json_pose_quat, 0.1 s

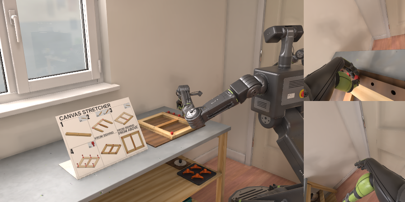R 419 -353 288, 35 71 -61, 80 -57 -21, 96, tips 15 -12 123, 21 106 124, 4 106 125, -13 107 122, -28 104 102. L 492 319 50, 0 0 -100, -88 48 0, 8, tips 15 -35 124, 24 -59 126, 6 -57 125, -10 -40 63, -21 -39 57. Base. Camera -1043 1278 712, 86 -41 -30, -43 -90 -2
{"right": {"position": [0.419, -0.353, 0.288], "rotation": [0.280, -0.817, -0.370, -0.340], "gripper": 0.096, "thumb": [0.015, -0.012, 0.123], "index": [0.021, 0.106, 0.124], "middle": [0.004, 0.106, 0.125], "ring": [-0.013, 0.107, 0.122], "little": [-0.028, 0.104, 0.102]}, "left": {"position": [0.492, 0.319, 0.050], "rotation": [0.000, -0.512, 0.859, 0.002], "gripper": 0.008, "thumb": [0.015, -0.035, 0.124], "index": [0.024, -0.059, 0.126], "middle": [0.006, -0.057, 0.125], "ring": [-0.010, -0.040, 0.063], "little": [-0.021, -0.039, 0.057]}, "base": [0.000, 0.000, 0.000]}

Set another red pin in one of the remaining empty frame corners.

{"left": {"position": [0.494, 0.321, 0.066], "rotation": [0.001, -0.514, 0.858, 0.002], "gripper": 0.000, "thumb": [0.016, -0.045, 0.121], "index": [0.023, -0.052, 0.124], "middle": [0.006, -0.052, 0.123], "ring": [-0.010, -0.040, 0.061], "little": [-0.020, -0.040, 0.054]}}
